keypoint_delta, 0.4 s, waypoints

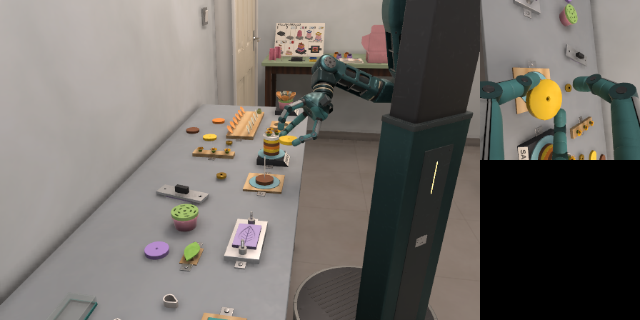R 130 394 1087, -73 58 -35, -64 -41 65, 54, tips 0 -39 152, 24 14 150, -34 20 152. Base. Camera 560, -1 40 92, 100 1 0

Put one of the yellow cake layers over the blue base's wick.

R498500504491494508509506489t500507498i500500500m510494497 B568506602
